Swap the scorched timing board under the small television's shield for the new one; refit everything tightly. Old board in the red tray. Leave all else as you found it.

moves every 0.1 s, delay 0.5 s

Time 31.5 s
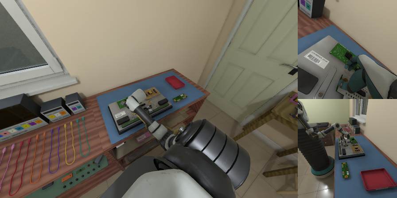C546 R470655377500600499450500587042t522518624i524575625m506575625r490540566l479539560e529629296 E454546

R489498506t502504500
R487498502t504502500
R487498498t506501501
R489499493t507499501
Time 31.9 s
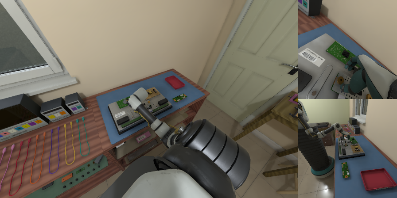C546 R473654381500600499450500587046t511514624i524575625m506575625r490540566l479539560e531628298 E454546

R492499488t508498501
R497498485t508495501
R503499485t506493501
R508499487t504491501
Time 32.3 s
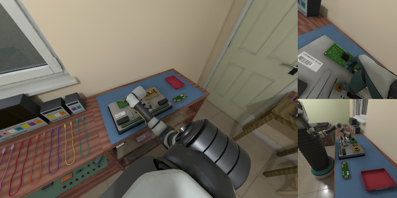C547 R469654383500600500450500587039t509521623i524575625m506575625r490540566l479539560e527627300 E454546

R511500491t501490501
R513499496t498492501
R512499501t496495500
R509498505t495498500
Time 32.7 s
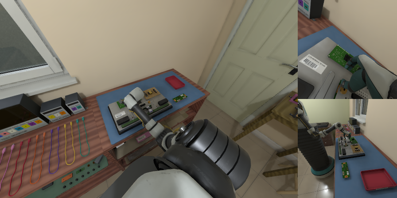C547 R467654380500600500450500587035t517525624i524575625m506575625r490540566l479539560e524628297 E454546

R506498508t494501500
R502498510t495504500
R498498511t496506500
R493499509t498508499
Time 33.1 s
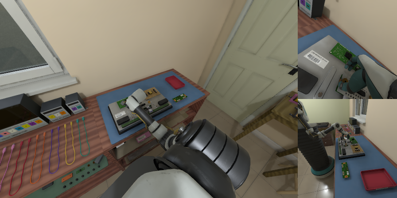C546 R471654378500600499450500587046t521514625i524575625m506575625r490540566l479539560e529629296 E454546

R489498506t500510499
R486498503t503509499
R486498498t506508500
R487498493t507506500
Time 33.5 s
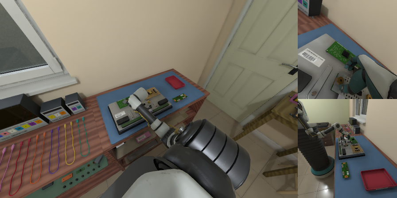C546 R473654381500600499450500587050t514510625i524575625m506575625r490540566l479539560e531628298 E454546

R491499487t508502500
R497499486t506499500
R504499486t502497501
R508499489t500494501
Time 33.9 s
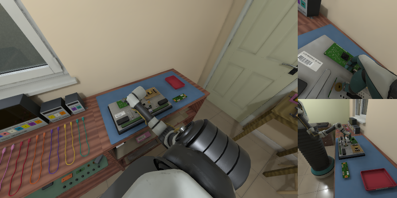C547 R469654383500600500450500587041t509519624i524575625m506575625r490540566l479539560e527627300 E454546

R510498493t498493501
R512499496t496491501
R512499499t494490501
Rt491491501
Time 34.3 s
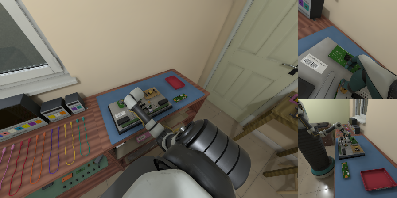C546 R467654380500600500450500587036t518524623i524575625m506575625r490540566l479539560e525628297 E454546

Rt489494500
Rt490499499
Rt494502499
Rt497504500
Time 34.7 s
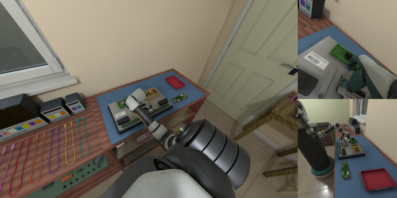C546 R470654377499600499450500587039t523521624i524575625m506575625r490540566l479539560e529629296 E454546

Rt499505500
Rt501506500
R499498499t502506500
Rt503507500
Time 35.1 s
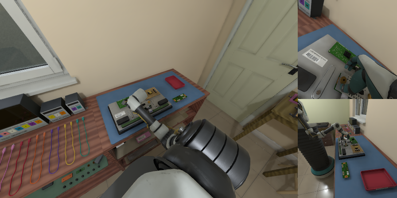C546 R472654378500600499450500587048t512512624i524575625m506575625r490540566l479539560e530629296 E454546

Rt504507500
Rt505508500
Rt505509499
Rt506509499
R500499503t506510499
R502498507t506510499
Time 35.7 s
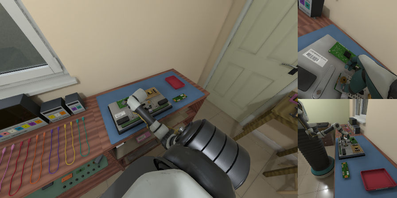C546 R472654378500600499450500587046t511514625i524575625m506575625r490540566l479539560e530629296 E454546

R501498510t506511499
R498498512
R494498512t503514498
R490498511
R485498507t505515498
R483498502t505509499
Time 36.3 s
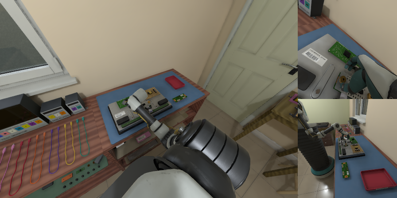C546 R472654378500600499450501587046t515515625i524575625m506575625r490540566l479539560e531629297 E454546

R485498495t506504500
R490498490t499494501
R497498487t497491501
R502498487t497492501
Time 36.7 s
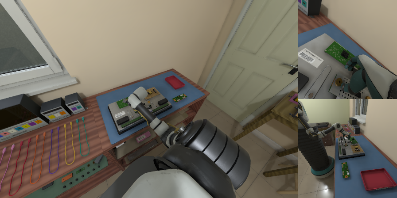C546 R472654382500600500450500586041t514520624i524575625m506575625r490540566l479539560e529627300 E454546

R506499489
R509499491t497494501
R511499494t496493501
R513499497t494491501
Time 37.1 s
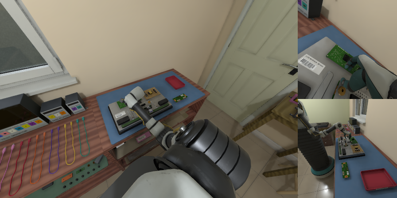C547 R467654382500600499450501587033t518527623i524575625m506576625r490540566l479539560e525628299 E454546

R513499502t493492500
R512499507t490494500
R507499511
R501498512t492503499
